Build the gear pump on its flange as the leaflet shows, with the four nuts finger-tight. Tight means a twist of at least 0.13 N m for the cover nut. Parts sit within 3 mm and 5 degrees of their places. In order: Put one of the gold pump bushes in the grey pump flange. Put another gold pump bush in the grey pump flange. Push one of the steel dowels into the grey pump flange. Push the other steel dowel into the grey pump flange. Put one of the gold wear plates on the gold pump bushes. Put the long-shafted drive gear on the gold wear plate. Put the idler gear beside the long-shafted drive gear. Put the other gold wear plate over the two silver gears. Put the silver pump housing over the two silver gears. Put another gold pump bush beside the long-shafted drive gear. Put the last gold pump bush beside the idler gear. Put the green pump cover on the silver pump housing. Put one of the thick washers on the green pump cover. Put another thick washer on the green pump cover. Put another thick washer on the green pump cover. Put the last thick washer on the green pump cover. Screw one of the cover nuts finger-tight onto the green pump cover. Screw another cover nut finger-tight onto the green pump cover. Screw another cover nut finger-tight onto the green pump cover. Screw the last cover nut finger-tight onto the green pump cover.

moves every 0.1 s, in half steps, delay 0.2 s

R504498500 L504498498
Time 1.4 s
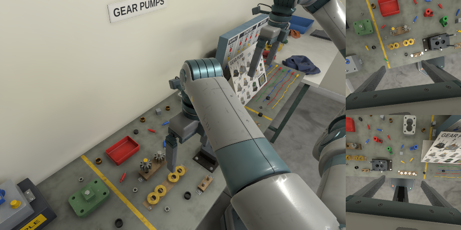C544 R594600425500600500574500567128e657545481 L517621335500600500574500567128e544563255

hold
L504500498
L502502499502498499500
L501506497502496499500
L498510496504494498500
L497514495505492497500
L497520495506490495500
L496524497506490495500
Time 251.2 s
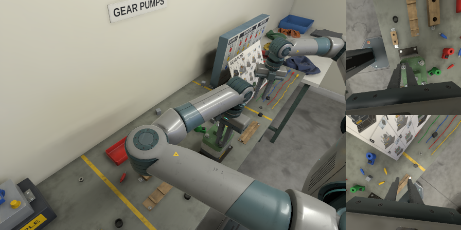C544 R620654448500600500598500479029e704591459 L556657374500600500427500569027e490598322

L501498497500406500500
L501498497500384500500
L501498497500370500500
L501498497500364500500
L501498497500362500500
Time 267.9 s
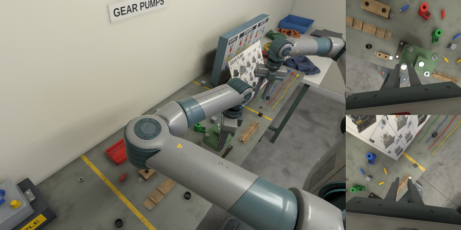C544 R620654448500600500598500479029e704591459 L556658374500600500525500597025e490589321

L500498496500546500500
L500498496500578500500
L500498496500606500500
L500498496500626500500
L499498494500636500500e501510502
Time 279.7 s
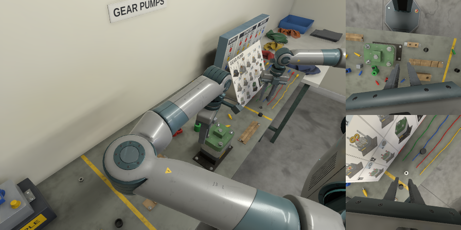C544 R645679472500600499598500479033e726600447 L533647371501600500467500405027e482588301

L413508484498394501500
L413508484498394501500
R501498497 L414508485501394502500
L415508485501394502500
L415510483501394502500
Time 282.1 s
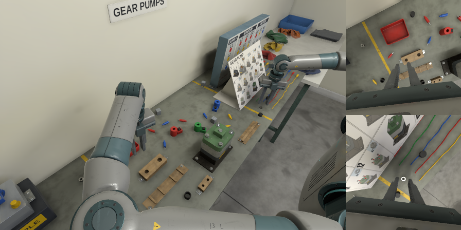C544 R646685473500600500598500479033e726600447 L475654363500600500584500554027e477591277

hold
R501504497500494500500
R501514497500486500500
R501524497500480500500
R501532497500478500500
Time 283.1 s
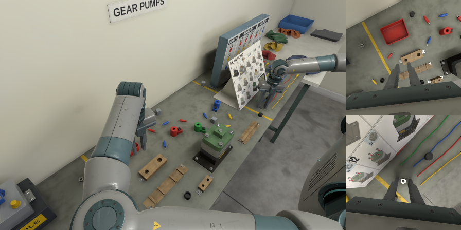C544 R646693473500600500600500492033e725602448 L475654363500600500584500554027e477591277

hold
R499498498500500500466
hold
hold
R501498497
hold
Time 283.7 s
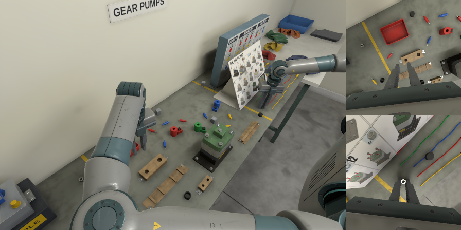C544 R646693473500600500600500492016e724602448 L475654363500600500584500554027e477591277

hold
R501476497
R501452497
R499422498500496500500
R495406494500488500500
R477394480500470500500
R457394461500454500500
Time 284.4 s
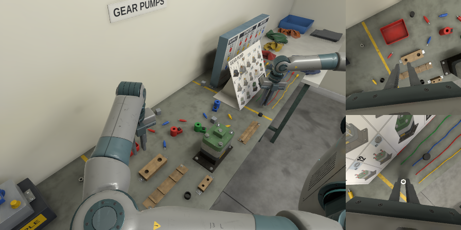C544 R646683473500600500600500495016e726600447 L476654363500600500584500554027e477591277

R433402443499442498500e451478532 Le502502504
R418416430499436498500
R408428422500434500500
R404440417500434500500
R401448416500436500500
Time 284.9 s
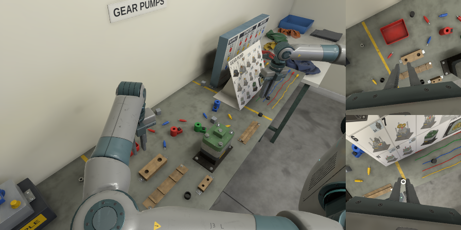C544 R632663462500600500594500535016e717596453 L475654363500600500584500554027e477591277

R400454414500436500500e387470547
R396458412498436501500e378464542
R396462412498436501500
R396466410498436501500
R396470410500436500500
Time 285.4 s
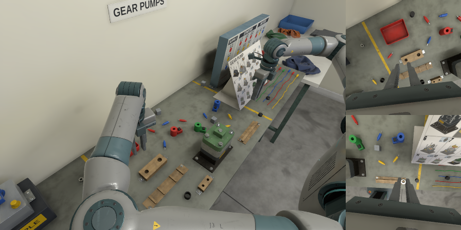C544 R610653444500600500566500575016e693589463 L475654363500600500584500554027e477591277

R396472410500436500500 L501498497
R396476410498436501500e352472506
R396478410498434501500
R394482411499434503500
R394486411499436503500
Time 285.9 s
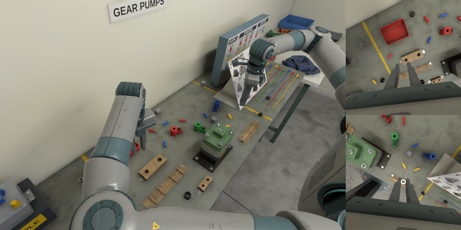C544 R587648425501600500523500597016e661583466 L475654363500600500584500554027e477591277

R396492410499436503500e353490470
R397502414500436500500
R406514418501440502500
R435534442501458502500
R468546469499478503500
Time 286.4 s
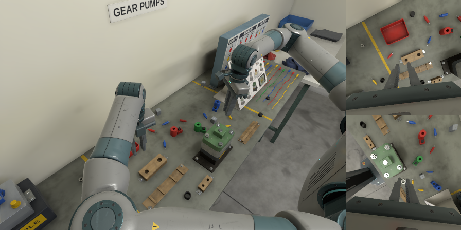C544 R562648404501600500471500596016e629581459 L475654362500600500584499554027e477591277

R492538493
hold
hold
R504500498 L502498499
hold
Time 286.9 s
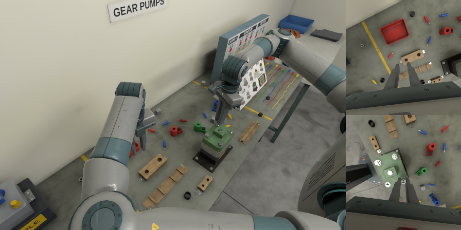C544 R560653403500600500465500594016e624586458 L475654362500600500584499554027e477591277

hold
R502500499
R503502501
R503506501
R503508501
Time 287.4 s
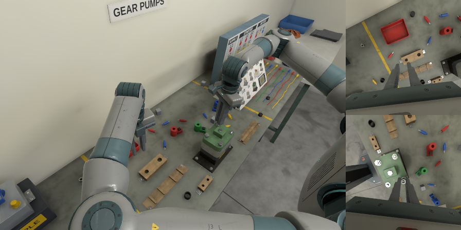C544 R560654402500600500466500594016e624586458 L475654362501600500584499554027e477591277

R502508499
R502508499
R502508499
R504508498
R503510496
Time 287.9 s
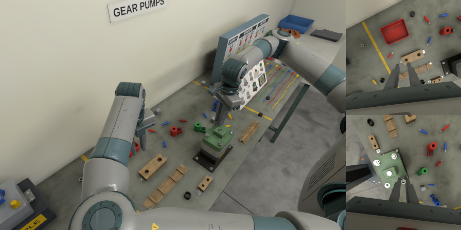C544 R560656403500600500466500594016e624587458 L475654362500600500584499554027e477591277

R501504497
hold
hold
R501502497500502500500
R501502497500508500500
R501502497500532500500
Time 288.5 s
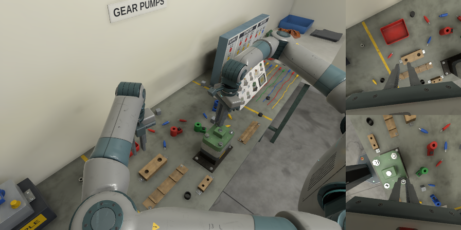C544 R560656403500600500466500594016e624588458 L475654362500600500584499554027e477591277

R501502497500560500500e500494500
R501502497500594500500
R501502497500616500500
R501502497500630500500e496492497
R501502497500634500500
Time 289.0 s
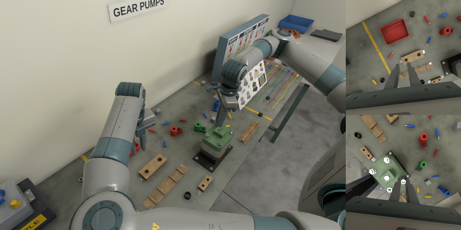C544 R560656403500600500513500599016e624586458 L475654362500600500584499554027e477591277

R501502497500634500500
R501502497500636500500e499490498
R501502497500636500500
R501502497501636502500
R501502497501636502500e499490498
